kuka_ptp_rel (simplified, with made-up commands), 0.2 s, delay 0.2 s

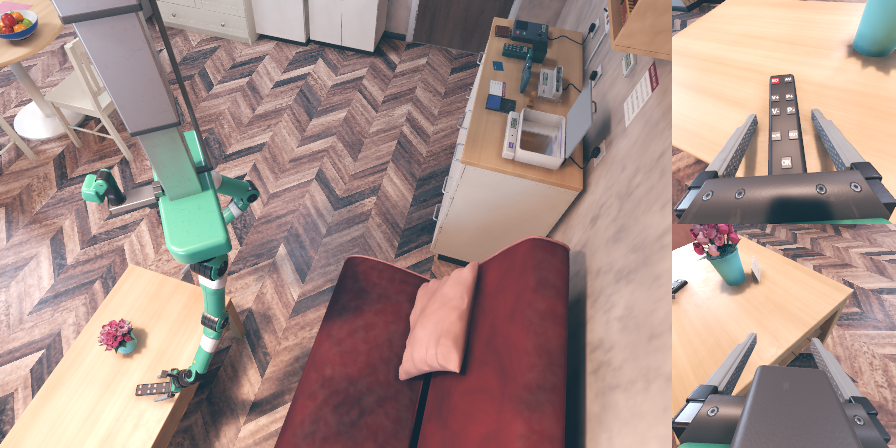R joints -12 -50 115 0 -12 12, 178 -161 562, 78 17 -60, 8 -98 -17, 80. L joints 43 9 49 -114 49 -101, 380 328 466, 76 -22 -61, -28 -96 0, 80. Torso joints 62. Base. Camera -133 997 2269, -22 -53 -82, -93 36 1

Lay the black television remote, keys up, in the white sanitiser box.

L: PTP_REL {A1 0.01, A2 -0.04, A3 0.06, A4 0.00, A5 0.01, A6 0.01}
L: GRIP(25.8)
